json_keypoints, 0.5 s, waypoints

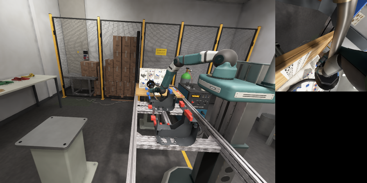R 350 -672 66, -19 -97 -13, 96 -15 -24, 10, tips 15 34 124, 21 54 125, 6 63 128. Base. Camera 568 688 517, -2 -94 -34, -100 0 5
{"arm": {"points": [372.3, -554.9, 81.5, 335.5, -669.4, 69.4, 363.9, -673.9, 62.2], "thumb": [15.1, 33.8, 124.5], "index": [20.8, 54.4, 125.5], "middle": [5.6, 62.6, 127.8]}, "base": [0.0, 0.0, 0.000]}

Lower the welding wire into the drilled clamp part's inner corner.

{"arm": {"points": [381.2, -574.4, 147.1, 344.0, -686.7, 123.2, 369.2, -690.9, 117.9], "thumb": [15.3, 34.1, 124.5], "index": [20.8, 54.3, 125.5], "middle": [4.0, 55.3, 124.7]}, "base": [0.5, 0.0, -0.001]}
